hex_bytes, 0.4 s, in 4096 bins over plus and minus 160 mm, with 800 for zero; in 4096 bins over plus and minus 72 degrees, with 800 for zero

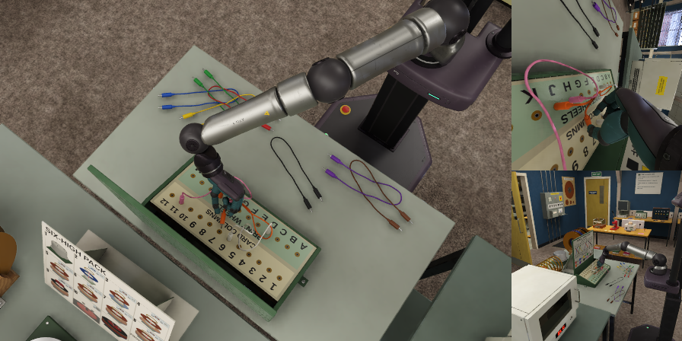R -92 1261 312, -23 73 -65, 97 18 -14, 10, tips 15 29 124, 15 64 125, 7 43 74, -10 40 66, -21 39 60. Base. Camera 2192, -1 95 32, 100 1 0

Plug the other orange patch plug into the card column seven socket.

81480781F7FF7F9801E46800800800800800800800800800800800800800800800800800800
